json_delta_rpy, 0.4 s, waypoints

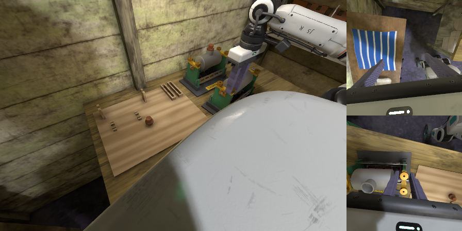R 265 -538 163, 0 0 -100, 19 98 0, 33. L 466 398 295, 0 0 -100, 0 -100 0, 128. Base. Head -46 50. Camera 123 -55 529, 45 -46 -77, -72 -70 0

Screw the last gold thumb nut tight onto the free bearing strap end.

{"right": {"position": {"x": 0.2, "y": -0.8, "z": -0.2}, "rotation": {"roll": -0.1, "pitch": 0.0, "yaw": 0.4}, "grip": 0.16}, "left": {"position": {"x": 1.1, "y": -0.8, "z": -0.6}}}
